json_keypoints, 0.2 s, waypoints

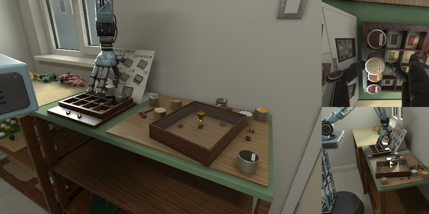R 613 340 104, -4 -1 -100, -98 -21 4, 48, tips 0 -37 175, 30 102 174, 0 35 178, -30 98 176. Base. Camera 94 -457 381, 69 60 -40, 65 -76 0
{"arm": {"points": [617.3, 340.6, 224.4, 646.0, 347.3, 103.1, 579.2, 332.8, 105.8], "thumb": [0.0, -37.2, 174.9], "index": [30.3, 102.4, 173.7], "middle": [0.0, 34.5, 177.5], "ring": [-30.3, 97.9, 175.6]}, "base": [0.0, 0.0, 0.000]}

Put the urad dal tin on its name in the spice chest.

{"arm": {"points": [616.5, 340.2, 223.6, 638.1, 345.3, 102.6, 585.5, 334.0, 104.7], "thumb": [0.0, -4.4, 164.2], "index": [30.3, 108.2, 169.7], "middle": [0.0, -12.2, 156.7], "ring": [-30.3, 97.8, 175.6]}}
